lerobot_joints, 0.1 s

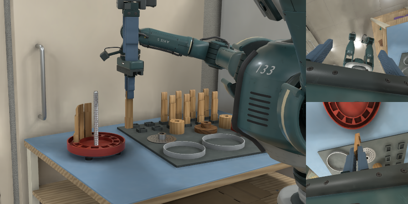R joints 105 89 -92 89 -91 104 -22, 364 -561 189, 0 -1 -100, 37 -93 1, 6. L joints 151 25 -120 87 -38 97 -130, 398 125 415, 0 0 -100, 0 -100 0, 110. Torso joints 397. Base. Camera 439 963 508, -10 -97 -22, -100 10 2
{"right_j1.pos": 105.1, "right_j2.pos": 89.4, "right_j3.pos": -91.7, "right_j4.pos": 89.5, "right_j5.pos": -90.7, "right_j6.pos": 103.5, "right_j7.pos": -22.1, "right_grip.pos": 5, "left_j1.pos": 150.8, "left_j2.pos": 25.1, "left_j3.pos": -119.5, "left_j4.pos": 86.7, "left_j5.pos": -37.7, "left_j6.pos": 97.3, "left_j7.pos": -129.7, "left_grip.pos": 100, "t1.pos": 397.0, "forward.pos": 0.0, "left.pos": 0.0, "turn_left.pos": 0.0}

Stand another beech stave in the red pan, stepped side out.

{"right_j1.pos": 104.0, "right_j2.pos": 87.2, "right_j3.pos": -90.4, "right_j4.pos": 91.9, "right_j5.pos": -89.3, "right_j6.pos": 103.9, "right_j7.pos": -37.2, "right_grip.pos": 0, "left_j1.pos": 150.8, "left_j2.pos": 25.1, "left_j3.pos": -119.5, "left_j4.pos": 86.7, "left_j5.pos": -37.7, "left_j6.pos": 97.3, "left_j7.pos": -129.7, "left_grip.pos": 100, "t1.pos": 397.1, "forward.pos": -0.1, "left.pos": 0.1, "turn_left.pos": 0.0}
